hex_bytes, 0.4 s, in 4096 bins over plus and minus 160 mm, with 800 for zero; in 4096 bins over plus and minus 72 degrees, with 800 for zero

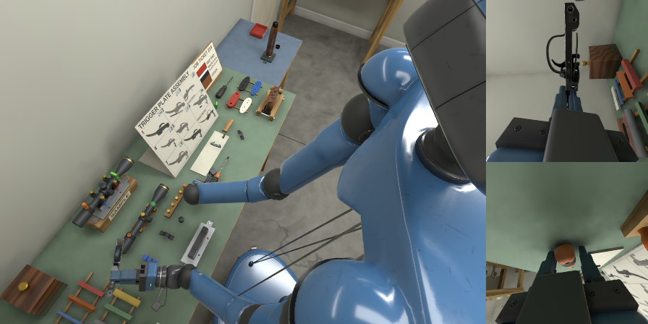R -11 1130 593, 26 78 56, -91 0 41, 46. L -281 980 183, -99 -16 -6, -13 95 -29, 7. Base. Camera 1150, 10 84 54, 99 -12 0

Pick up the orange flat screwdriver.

8077FA8058008008008E3800800800800800800FFF800800800
